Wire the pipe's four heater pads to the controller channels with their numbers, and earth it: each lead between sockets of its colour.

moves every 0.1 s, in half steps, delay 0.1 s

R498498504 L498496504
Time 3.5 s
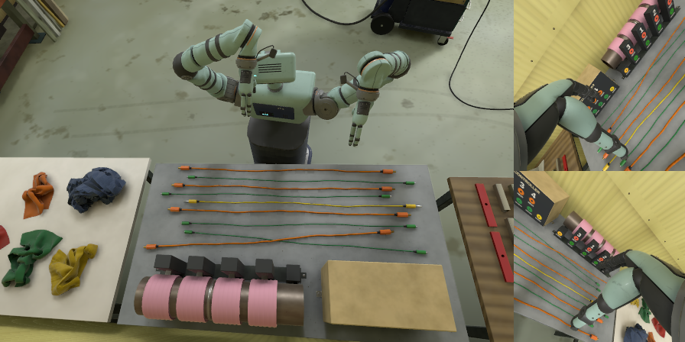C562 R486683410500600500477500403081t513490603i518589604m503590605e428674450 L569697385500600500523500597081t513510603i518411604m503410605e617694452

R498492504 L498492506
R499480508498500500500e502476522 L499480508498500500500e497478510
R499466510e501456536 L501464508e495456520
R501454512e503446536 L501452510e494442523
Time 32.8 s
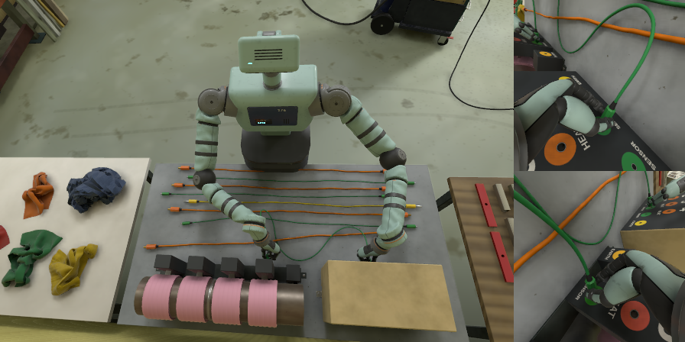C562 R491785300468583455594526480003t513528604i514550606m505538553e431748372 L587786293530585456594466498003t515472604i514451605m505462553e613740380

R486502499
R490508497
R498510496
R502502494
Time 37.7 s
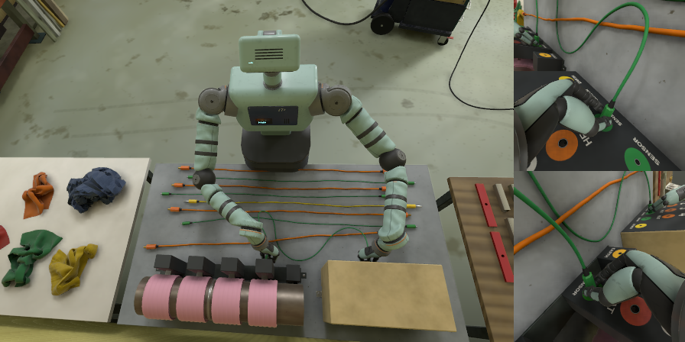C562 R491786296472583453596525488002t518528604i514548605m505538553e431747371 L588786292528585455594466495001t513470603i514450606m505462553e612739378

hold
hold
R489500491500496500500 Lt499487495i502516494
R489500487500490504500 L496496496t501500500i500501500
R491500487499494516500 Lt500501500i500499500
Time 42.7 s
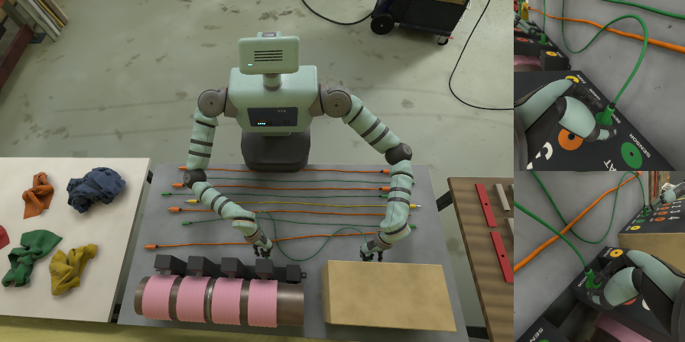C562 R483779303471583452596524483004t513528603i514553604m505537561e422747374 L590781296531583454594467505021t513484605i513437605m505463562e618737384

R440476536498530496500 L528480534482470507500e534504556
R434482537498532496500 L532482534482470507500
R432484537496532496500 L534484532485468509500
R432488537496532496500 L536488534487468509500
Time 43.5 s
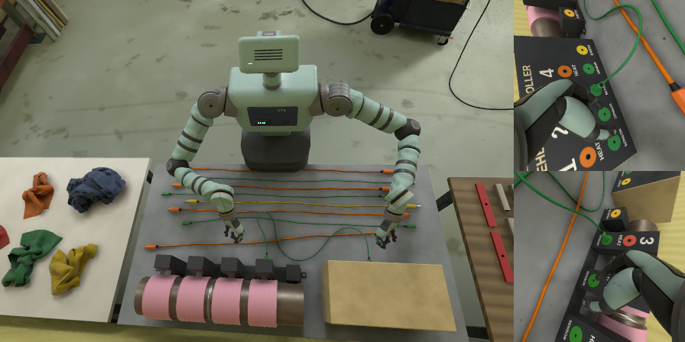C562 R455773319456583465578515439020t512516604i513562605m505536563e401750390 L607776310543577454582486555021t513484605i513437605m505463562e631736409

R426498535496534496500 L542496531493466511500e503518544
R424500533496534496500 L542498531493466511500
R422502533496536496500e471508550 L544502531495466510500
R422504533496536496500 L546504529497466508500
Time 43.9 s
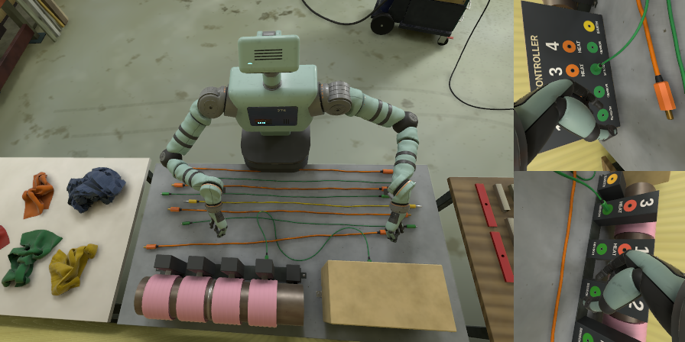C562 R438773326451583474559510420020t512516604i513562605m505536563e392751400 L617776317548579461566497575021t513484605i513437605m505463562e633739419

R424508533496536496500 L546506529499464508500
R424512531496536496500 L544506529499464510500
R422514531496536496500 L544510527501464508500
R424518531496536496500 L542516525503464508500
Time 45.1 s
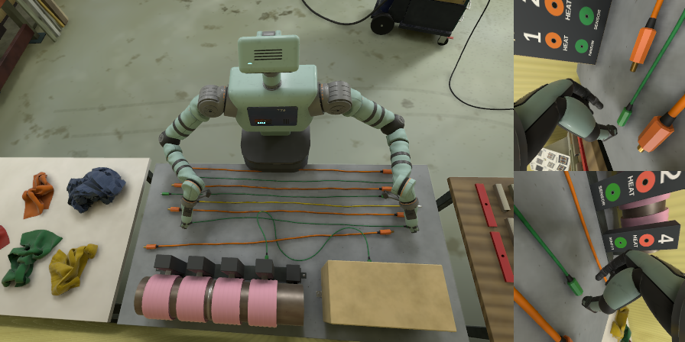C562 R401789342450587502497500400020t512516604i513562605m505536563e385756428 L638789330550587498505500600021t513484605i513437605m505463562e626752427

L500496504500500500500
R500498502t500502500i500499500 L500500504t500496500i500502501
R502512504498492500500t500505500i500496500 L498514504t500494500i500504501
R504524506498486500500 L496526504498500500500i500504500
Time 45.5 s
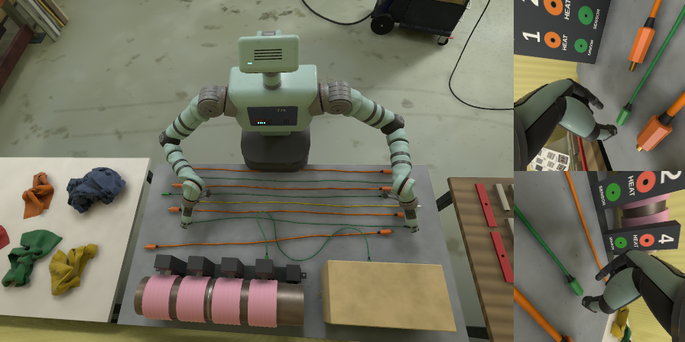C562 R401790342450587501497500400019t512517604i513562605m505536563e385756428 L638789330550587498504500600019t513482605i513438605m505463562e626752427

R502526506500486500500t500504500i500496500 L498528504t500494500i500506500
R500524504500490500500t500503500i500496500 L498524504t500495500i500507500
R500518502t500503500i500496500 L498520504t500495500
R500514502500498500500t500503500 L500514502t500495500i500506500
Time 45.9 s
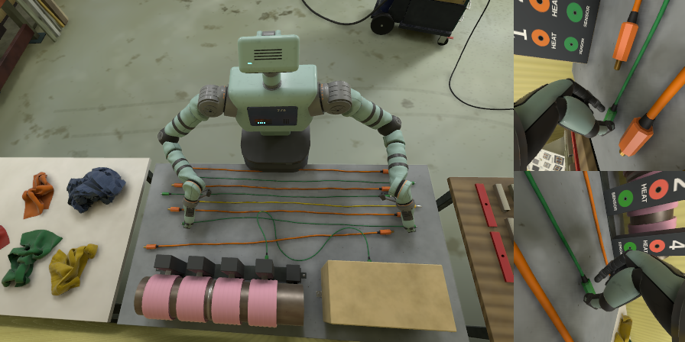C562 R402796342450586497506500400012t513522604i513557605m505536562e384755431 L638796331550587498504500600009t513476605i513445606m505463562e624755428

R500508502t500503500i500496500 L500508500t500495500i500507500
Rt500503500i500496500 Lt500495500i501507500
Rt500503500 Lt501498499i501505499
Rt500504500i500496500 Lt501494498i501507497
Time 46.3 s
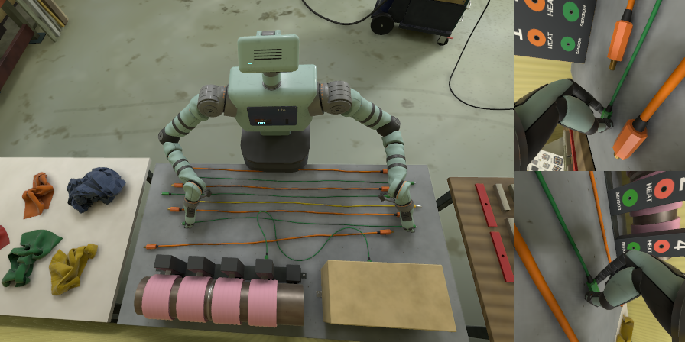C562 R402797342450586496507500400007t512525604i513553605m505536562e384756431 L637797330550586497505501600004t512472605i513449607m505463562e624756428

Ri500496500 Lt501490497i502511496m500500497
Rt500504500i500496500 Lt501487496i502513495
R500496502t500501500i500498500 L500498504
R500488502t501505498i501494498m500500499 L498482504m500500497
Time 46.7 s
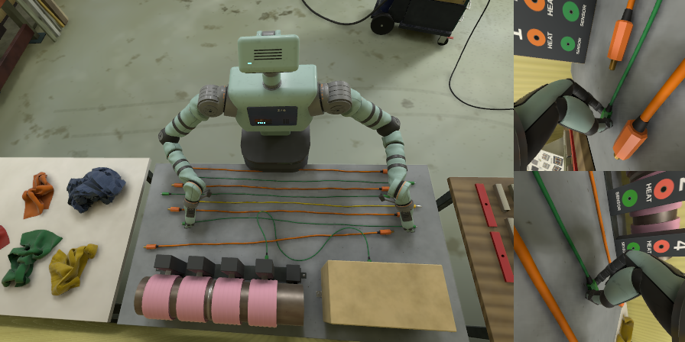C562 R402797342450586496507500400004t512527605i513551606m505536562e384756431 L638797330550586497505501600002t512471605i513450606m505463560e624756428

R500480502500498500500t501509497i501491496m500500497 L496466502502502500500
R498474500506490500500t501505498i501495498 L490456501504510498500t501492497i501509497m500500497
R498474500512482501500t501504499i501497499m500500497 L484454499506520498500t501494498i501506498m500500497
R500472500514476503500m500500497 L474454496510528497500
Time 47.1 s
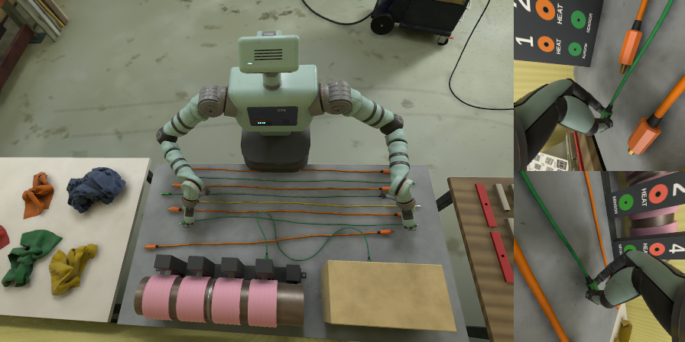C562 R402793342450587497512503401003t513527604i513550605m505536560e383754430 L636791330551586496510498599003t512472605i513450606m506463557e626753428

R500468498516472503500 L463454492512532497500
R498466494516470503500m500500498 L457458491510534497500i501507498
R497466492518468501500i500496499m500501498 L451464489510534499500t501492498i501508498
R499466488516468501500t500504499 L447468488510536499500t501491497i501509497
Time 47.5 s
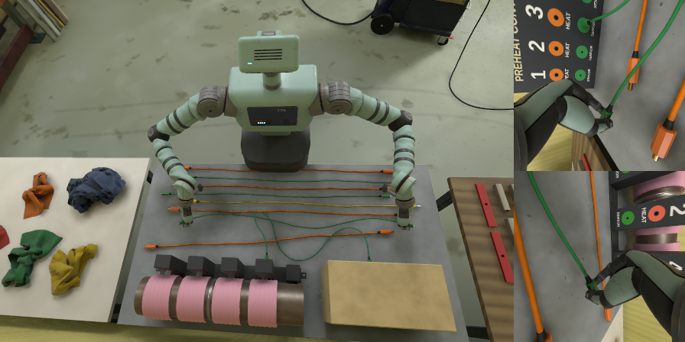C562 R401787341449586496533515407004t513527604i514550605m505537557e378745427 L628782328551585491534490594003t512472605i513450606m506463555e631744425

R497468486514468501500t500505499i500495499 L445472486510536499500t502490497i502510497m500499498
R497474482514468499500t500504499i500496499 L443478486510536499500t502489497i502511496e502486466
R497476478514468499500 L443482486510536499500t502488496i502512496e495494462
R496480474512468499500 L441486482508536499500m500500499
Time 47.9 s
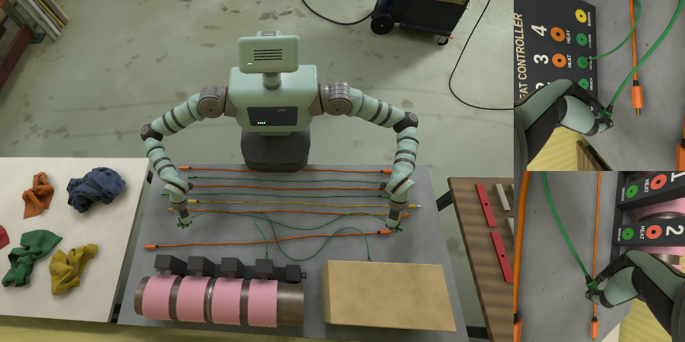C562 R401781337450586493555526420004t513528604i513551605m505537556e375736422 L615777324549586484558482580003t513472604i513450606m506462554e633739418

R498484472508468499500 L441488482506536500500t501488496
R498490470506468500500t500505499i501495498 L441492482506536502500t501489497i502511496
R496496470506468500500i501494498m500500499 L441494482506536502500t501488497i502512496
R496500470504468502500t500507498i501493497m500500498 L441498480504536500500
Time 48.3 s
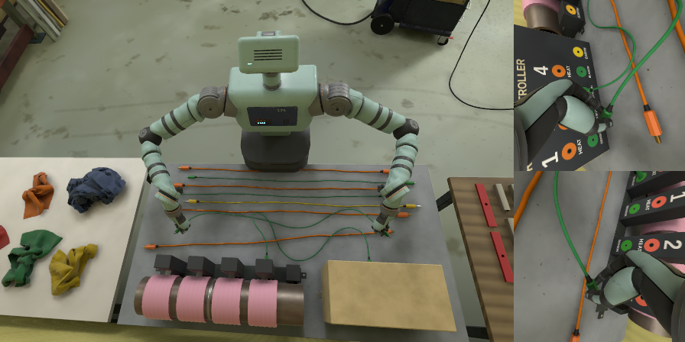C562 R401779330452587487572530438004t513528604i513550605m506537556e375733416 L602775320543587475577478560003t513472604i513450606m506462553e631738410

R496502470502468502500t500508497i501492497 L442500478504536500500
R496506472500468500500t500509497i501491497m500500498 L444504478504538500500t501491497i501509497
R496508472498468502500t500509497 L444506478502538500500t501493498i501508498
R498508472498466504500 L444508476500536500500t501491497i501509497
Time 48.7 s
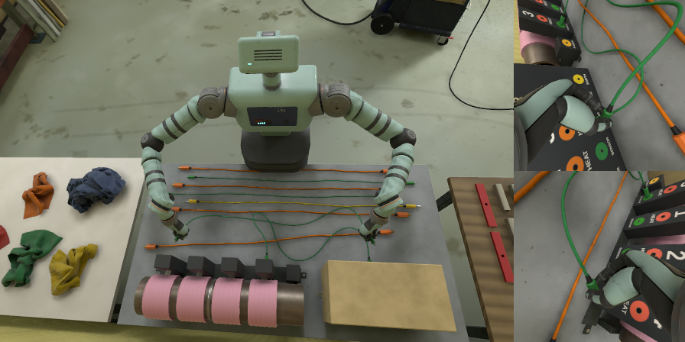C562 R400780322456587477585532458003t513528604i513550605m506538554e378735410 L589777314536587467591476535003t512472605i513450606m506462553e627740400

R498508474496466504500t500507498i501492498m500500499 L446512474500536500500t502490497i502510497
R496510474496468504500t500504499i501495499 L452516471500536498500t502489496i502512496
R496512476496470504500t500503499i501496499m500500501 L458518471500534498500t502488496e457522459
R497510480496474504500m500500502 L466520472500528498500
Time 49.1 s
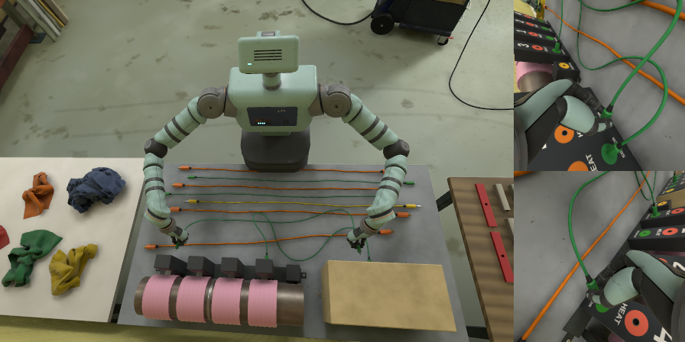C562 R399783316461585465592534480003t513528604i513551605m506538553e381737405 L577780307526587459596475508003t513471605i513450606m506462553e620743391

R499508484496480504500 L476518474500524498500
R499506486496486502500m500500502 L486518477498516498500i502512496
R501504488498492502500 L491516481498508500500
L495508490t501490497i502511496
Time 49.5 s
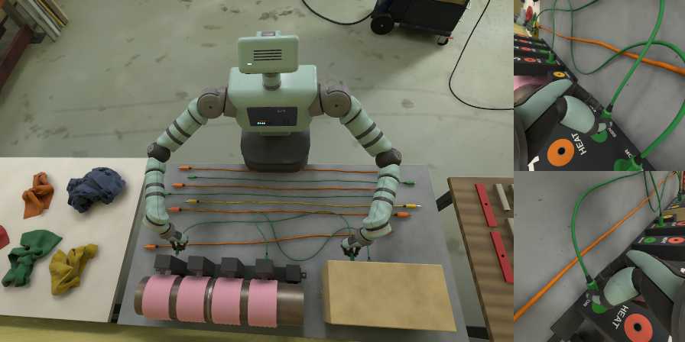C562 R399786311465583458593536492004t513527604i514550605m506537555e384739401 L572785301521587455596474493003t513471604i513450606m506462553e612747384

R500498500 L500500498t501493498i501508497
Lt501494499i501506498m500500501
Lm500500502
hold
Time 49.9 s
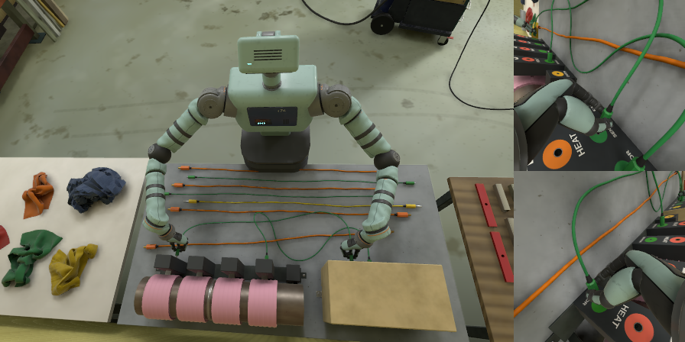C562 R399786311464583457593536493004t513527604i514550605m506537556e385740400 L572786300520587454596474493004t513472605i513450606m506462553e610747383

Lt501493498m500501502
L502498502
L504496502
L504496504
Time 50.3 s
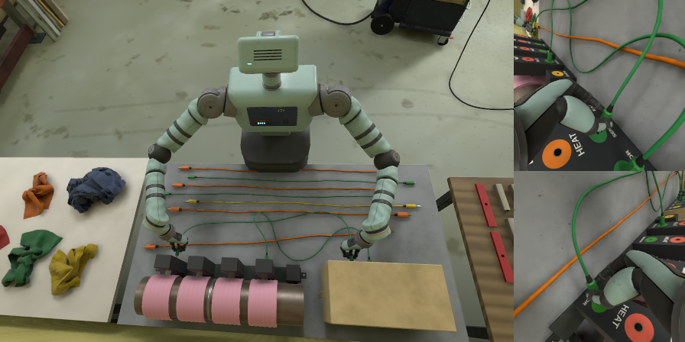C562 R399786310464583458593536493004t513527604i514550605m506537556e385740400 L572786300520587454596474493003t513472605i514450606m506463556e610747383

hold
hold
hold
R502500496500494500500 L497496492500496500500
R501502490500488500500 L495496486500492500500
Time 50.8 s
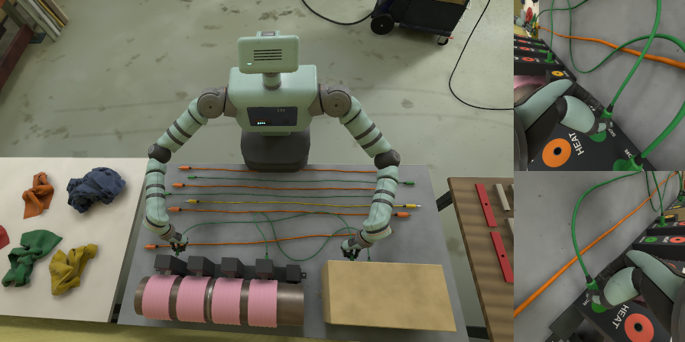C562 R399786311464583458593536493004t513527604i514550605m506537556e385740400 L572786300520587454596474493003t513472605i514450606m506463556e611747383

R501500490 L495496486500494500500
R501496492 L497498490
R506496494 L496496496
R508494495502500500500 L494494498
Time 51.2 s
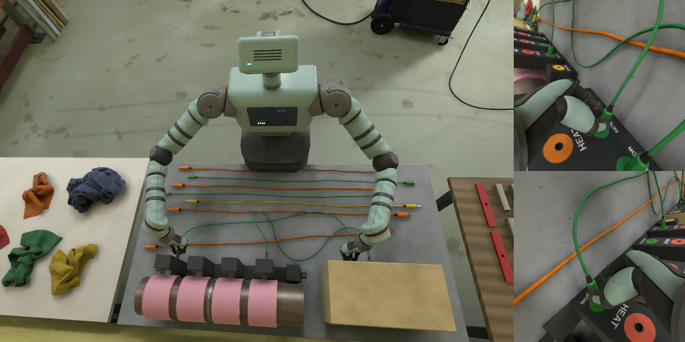C562 R399787308467583456593536498004t513528604i514550605m506537556e387740398 L571786297522587456596474496003t513472605i514450606m506463556e608747381

R502488498504500500500 L498492498
R496486498506500500500t499504499i500495498 L504490500
R490494499506500500500t499506499i500494498m500500499 L510494499
R490502501504500500500t499504499i500495498 L512502499
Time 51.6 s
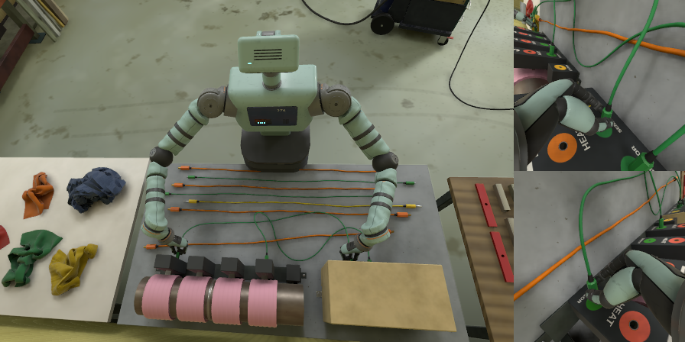C562 R399785307467585458593536499004t514528604i514550605m506537556e388739395 L571785296522587455596474496003t514472605i514450606m506463556e608746380

R496506500502500500500t499506498i501494498 L504508500i501507498
R504508498t500507498i501493498m500500499 L496510498t501492498i501508498
R508500497t500508498i501492498 L494502498t501491497i501510497m500499499
R508492495t499509497i501491497m500500498 L494492496t500490497m500499498
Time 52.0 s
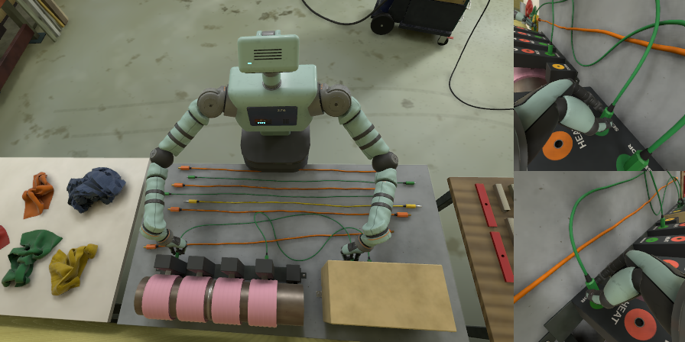C562 R399787307467586460593536500003t514528604i513550605m506538555e389739394 L572787296522587455596474496003t513472605i514450606m506463556e608747380

R502492494 L498492494t500489496i501511496
R498496494 L502496494t499488496i501512496m500500498
R498498494i502490497
Li502512496m500500499
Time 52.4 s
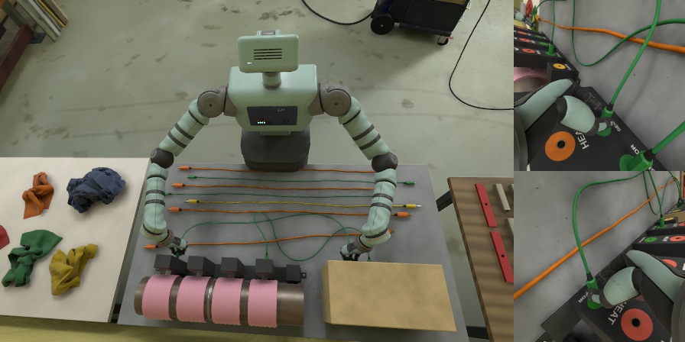C562 R399786307467586460593536500003t515528604i513550605m506538553e389738393 L571786295522587455596474496003t514471605i513450606m506462554e607746379

hold
hold
hold
R504498500
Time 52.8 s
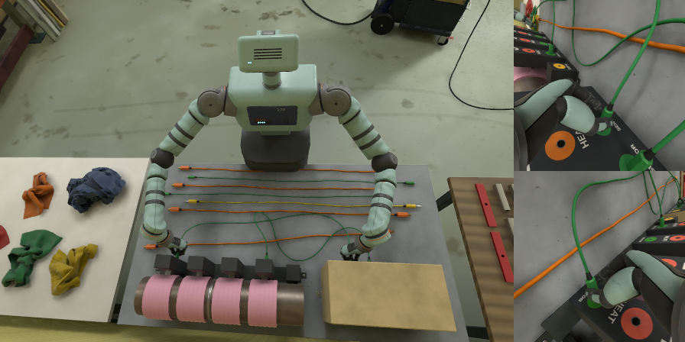C562 R399786307467586460593536500003t515529604i514550605m506538553e389738393 L571786295522587455596474496003t514471605i514450606m506462553e607746379

R508498501
R504494502
R496490500
R490494501t497508498i501490496
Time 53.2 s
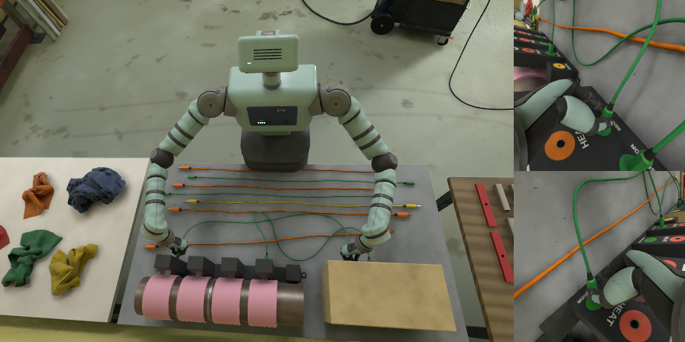C562 R400786307467586460593536500003t515528604i514550605m506537553e389738393 L571786295522587455596474496003t514471605i514450606m506462553e607746379

R490502499
R498510498
R506510498
R508500495t499510497i501492497
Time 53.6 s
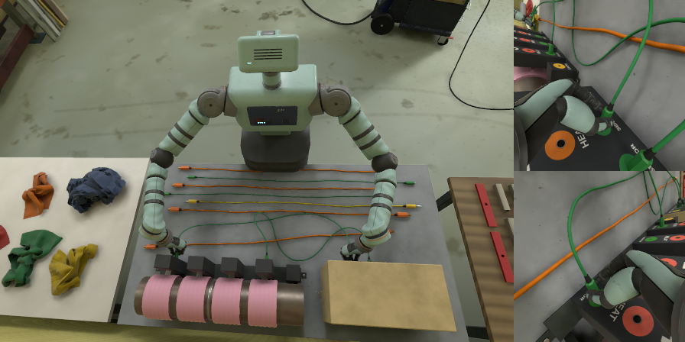C562 R398786307467586460593536500003t513527604i514549604m506537553e389738394 L571786295522587455596474496003t514471605i514450606m506462553e607746379

R508490493
R503492492
R497498492
hold
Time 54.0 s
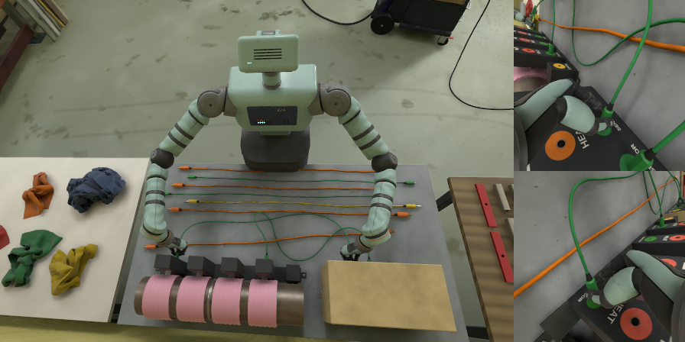C562 R399786306467586460593536499003t514527604i513549604m506537553e389738393 L571786295522587455596474496003t514471605i514450606m506462553e607746379

hold
R500498496
hold
hold
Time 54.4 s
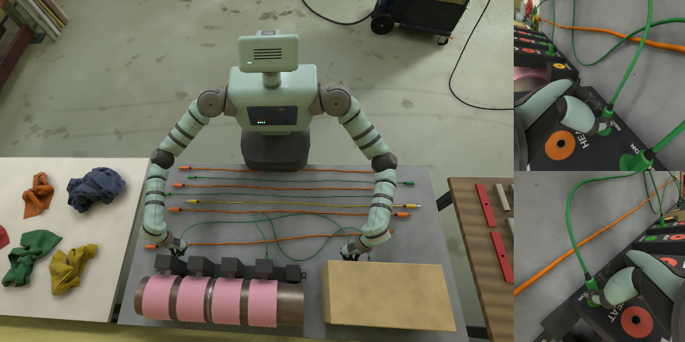C562 R399786306467586460593536500003t514527604i513549604m506537553e390738392 L571786295522587455596474496003t514471605i514450606m506462553e607746379

Lt498489496
Rt498513496i502489496 L502498496t498485495i502516494
R499498492t499521492i503482492 L501500492500502500500t500478491i504523489
R499500488500498504500t500523491i504480491 L501500488500504496500t500476490i504525488
R503500486501498518500 L497500486497502482500
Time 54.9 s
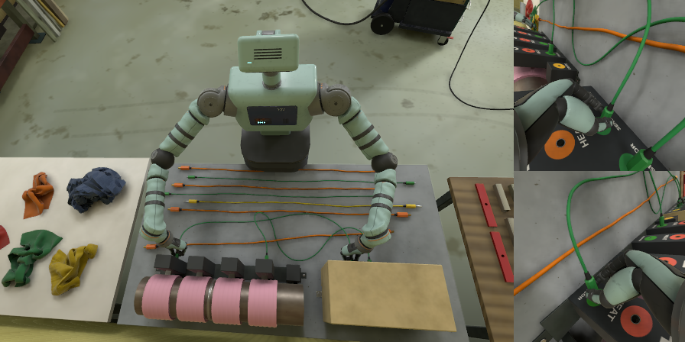C562 R399786306467586460593536500003t514528604i515549605m506537553e390738392 L571786295522587455596474496002t514471604i513450606m506462553e607746379

R507502487502500524500 L495500486496500476500
R501498488500500502500i503479490 L499498488500500498500
R495498488498500476500 L505498490502500524500
R491498491498500464500 L507498491502500536500
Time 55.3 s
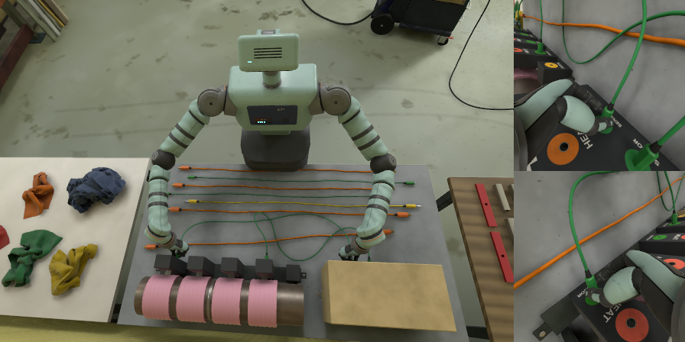C562 R399786305460583461590543501002t515529604i513549604m506537553e391737390 L571786294528584454594466495002t514471605i514451605m506462553e605745377

R491500491496500470500 L507498489502500532500
R497500490498500498500t497521491 L501498490498500504500
R503500488502500524500 L495498490496500476500
R505502490502502536500 L493500490498500464500
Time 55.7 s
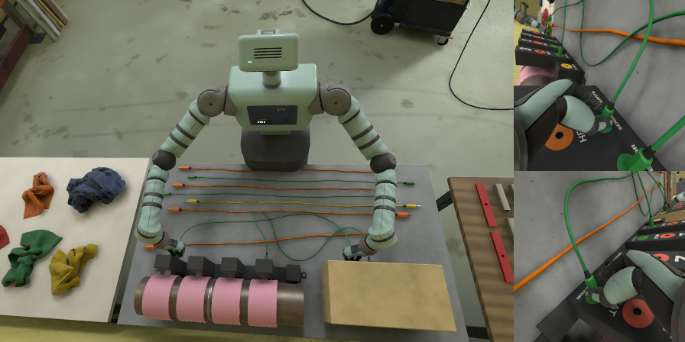C562 R398786304474588460596529500002t515529604i513549605m506537553e391738390 L571786294514588455598482494001t514470604i514450606m506462553e606747378

R505502492500502530500 L495500490498500468500
R499498492498500502500 L499498490498500496500
R496496494499498480500 L505496492499498520500
R498498500499500482500 L506498498501498518500
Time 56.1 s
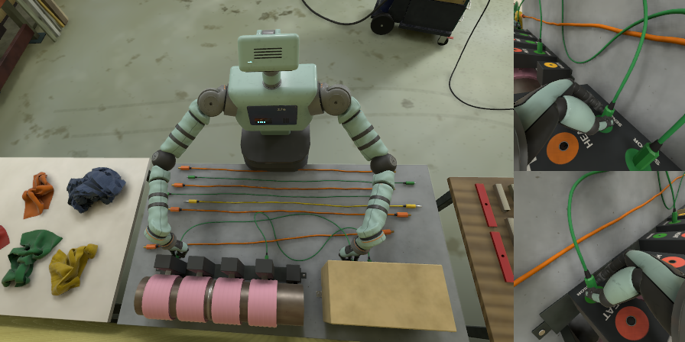C562 R399786304460583460590543500002t515529604i513549605m506537553e391737390 L571786294528584454594466494002t515471605i514451606m506462553e605745376

R500500504 L502500502501500508500
hold
hold
Rt498520491 Lt499478490
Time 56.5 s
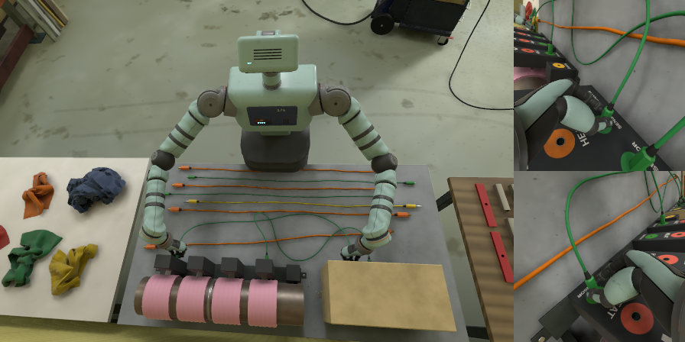C562 R398786304467586460593536500002t513529604i513549605m506537553e391738391 L571786294521587455596474495002t514471604i514450606m506462553e607746378

R502498502t499510497i502490497 L502498500t499489497i501512496
R502496504t501500500i500501500 L502498502t501500500i500499500
R500492506t501499500 L502490506t500501500
R501486508t501499500i500502500 L505482510t501501500i501499500
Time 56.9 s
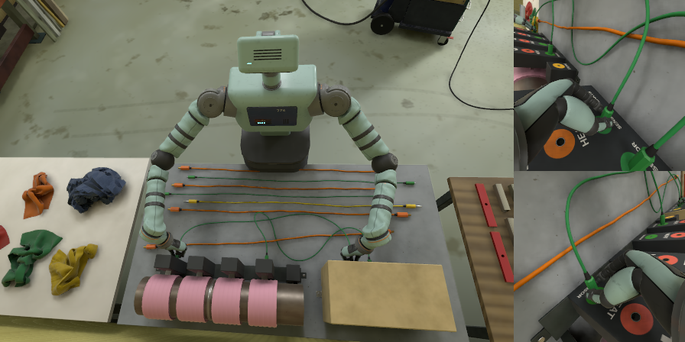C562 R399786304467585460593536500004t513527604i513551605m506537553e390738391 L571786294521587455596474495004t513472605i513449606m506462553e607746379

R499480514498506498500t500498500i500501500 L507478516500494500500t500502500i500499500
R495476518494514498500t500497500i500502500 L509476521500486500500t500504500i500499499
R493476518490520499500t499490500i499509500m500498503 L512476525498478502500t500509500i500493499m500501504
R491478517488524497500t499488500i499514500m500499506 L516476525498472502500t499513500i499488499m500500505
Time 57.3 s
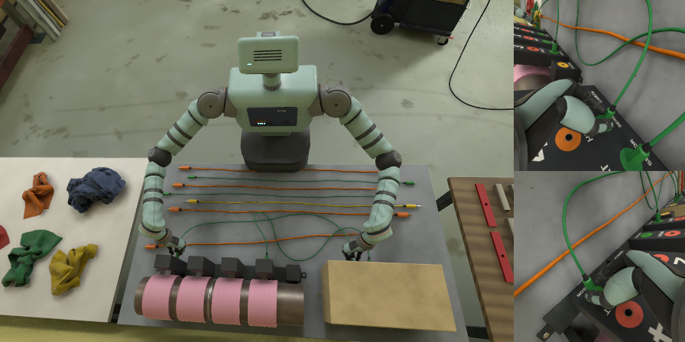C562 R398782307465585460593535492008t514525604i513553605m506537553e387737395 L573782297524587456596474502007t514474605i514446606m506462553e611744381

R485478517488530495500i500510500m500499507 L520478525500468502500i499490500m500500505
R481480515488532495500 L526482526500464502500m500500505
R477482516486532495500m499501504 L528482528498462502500m500500504e522500527
R473484516485534493500 L530484528498462500500m500501504
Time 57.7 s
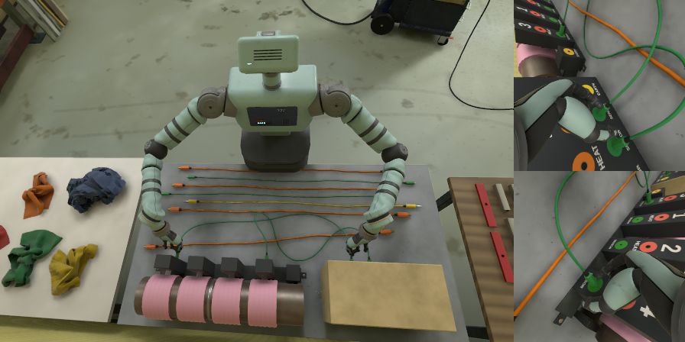C562 R394778310458582461590530468023t513515604i513565605m506536560e382737403 L578778303534587463593475527023t513485605i513436606m506463559e617743387

R471486514485534493500 L532488528498464500500
R471488512488532495500m500500501 L534490526496464500500
R471492512488532495500 L534492526496464500500
R471494510487534493500 L534494526496464500500
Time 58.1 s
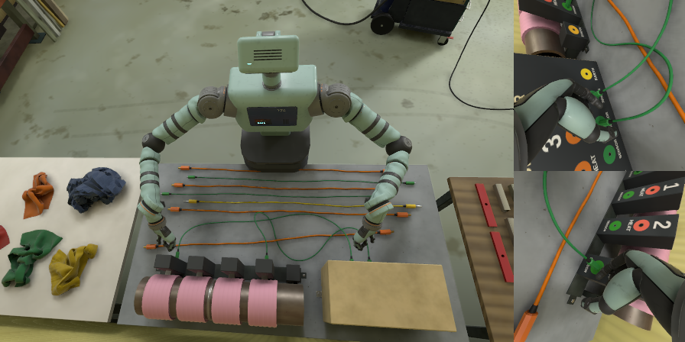C562 R387776313452580464579522443024t512514604i513565605m505537562e378736411 L586776309543586472582477553024t512486605i513436606m506464562e622742393

R469498510489534493500 L536496524494462498500
R468500508492532495500 L536500524494462498500
R468502506492532495500 L536502524494464500500
R468502506492532495500 L536502524492464501500
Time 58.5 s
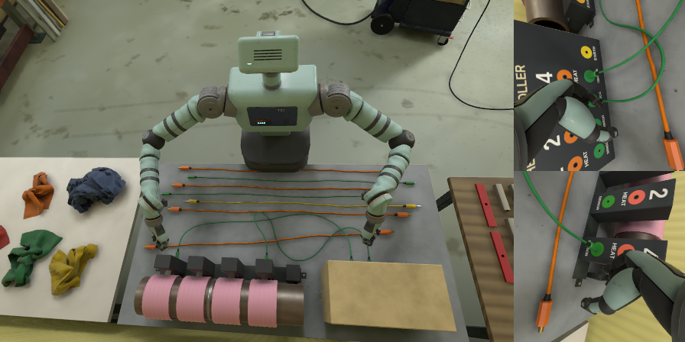C562 R380776315448580471563513423024t512514604i513565605m505537562e377737416 L594776315550585482563479574024t512486605i513436606m506464562e626741399

R470506506494532494500 L534504524490464499500
R472510506494532494500 L534508522490464499500e500518524
R472510504494532494500 L533510520490464501500e497522522
R472514504496534494500 L534514522490464501500e497522522
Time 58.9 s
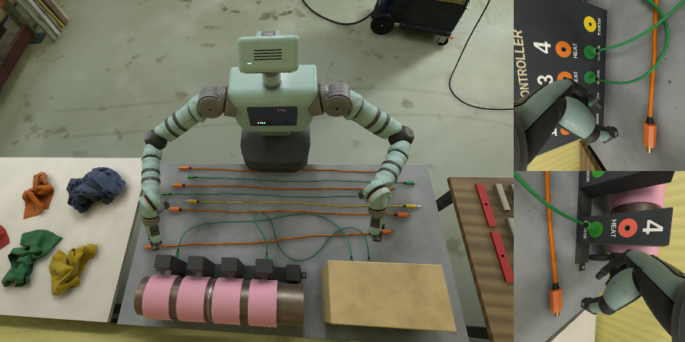C562 R373779316446582480543506410024t512514604i513565605m505537562e378740417 L601777319553584490540485590024t513486605i513436606m506464562e627743405

R476518504496534494500 L531518520490464501500
R480518503496532496500 L529522516490466501500
R484522501498530496500 L523526514488468501500
R490524501498528496500 L519526511488468501500
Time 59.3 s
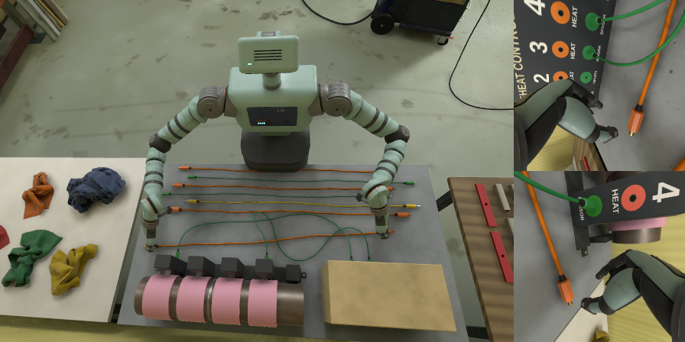C562 R368783317446584491519501402024t512514604i513565605m505537562e381746416 L608782323554584498515493599024t513486605i513436606m506464562e626748410

R494520500498524496500 L513526507492472501500
R498514500498520498500 L504522504494480500500
R500508502 L500512502496488500500
L500502502
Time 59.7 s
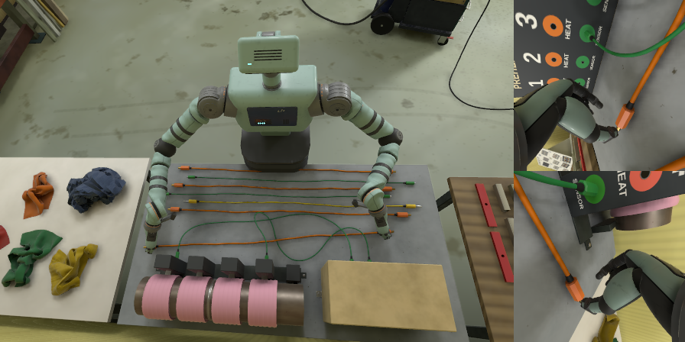C562 R367788316447585499502500400024t512514604i513565605m505537562e385750414 L610788324553585503496499600024t513486605i513436606m506464562e622755412

hold
R500496502
R500498502t500503500i500498500 L500500502t500497500i500503500
R498512502t500505500i500495500 L498512504500502500500t500494500i500506500
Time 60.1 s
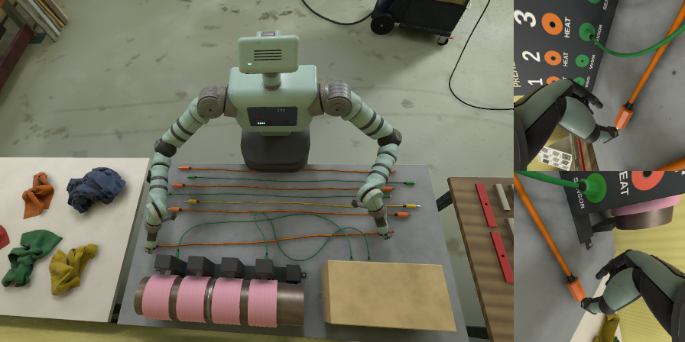C562 R367788317447585499502500400024t512514604i513565605m505537562e385751414 L610788325553585503495500600024t513486605i513436606m506464562e621755412

R498524504500498500500 L498526506498504500500
R498526506t500504500i500495500 L498528504t500495500i500506500
R498524504t500504500i500495500 L498524504t500495500i500506500
R500520502i500495500 L498520504t500495500i500506500
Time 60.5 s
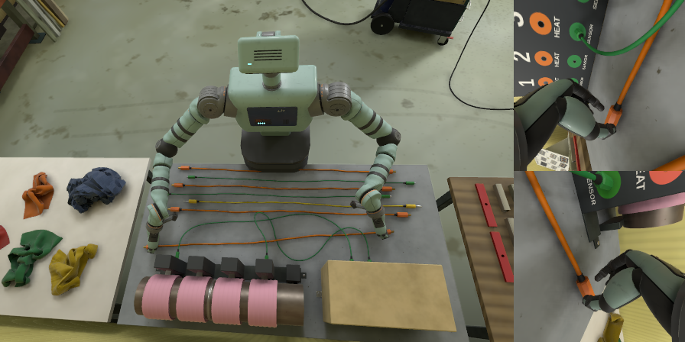C562 R366794317447585499503500400017t513519604i513559605m505537562e385752414 L610794325553585501497500600015t513480605i513442606m506464562e621756413

R500514502t500504500i500495500 L500516502t500495500i500506500
Rt500504500i500495500 Lt500495500i501506500
Rt500504500i500495500 L500500502t500497500i501507500
Rt500504500i500495500 Lt501494498i501506498
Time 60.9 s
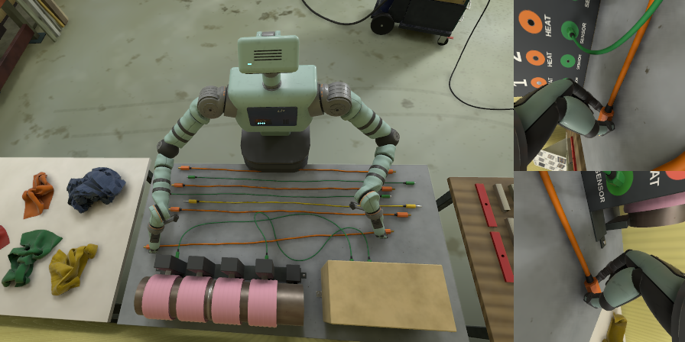C562 R366797317447585499503500400010t513523604i513554605m505537562e386753414 L610797325553585501497501600008t513476605i513447606m506464562e620757414

R502498502t500499500i500499500 Lt501489497i502511496m500500498
Rt501505499i501494498 Lt502484494i503515493m500500497
Rt501511497i502489496m500500497
R500494502t501515495i502486494 L500496502500502502500t502483495i502515494m500500497
